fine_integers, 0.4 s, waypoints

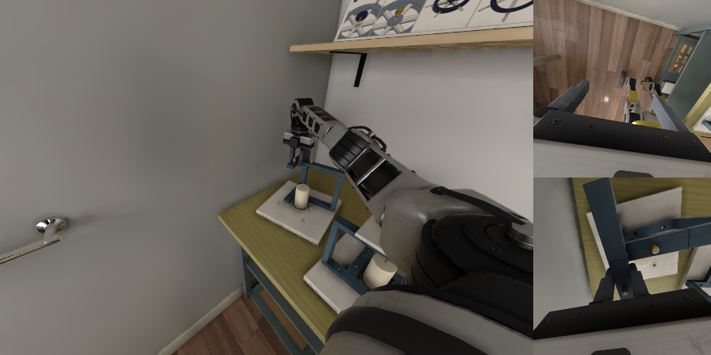R 516 -559 1024, 2 0 -100, -97 -25 -2, 26. L 304 265 1133, 0 0 -100, 0 -100 0, 110. Base. Head -40 33. Camera 107 -56 1362, 64 -54 -54, -65 -76 0
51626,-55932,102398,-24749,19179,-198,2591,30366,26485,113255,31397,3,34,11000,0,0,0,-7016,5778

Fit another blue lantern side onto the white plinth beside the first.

51495,-56071,101893,-24743,19246,-6,1600,30467,26344,113267,31414,0,23,11000,-2,-7,-3,-7023,5777
